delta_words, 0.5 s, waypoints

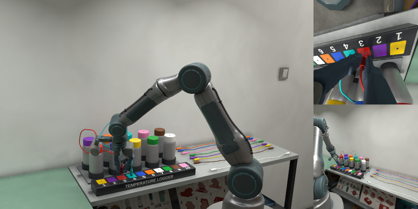R -146 611 1340, 0 94 33, -100 -1 3, 11. Base. Camera 691, 1 22 98, 100 -3 0

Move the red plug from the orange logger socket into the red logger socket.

R right 1 down 13 near 1 tipaway 0 close 11 B500500500
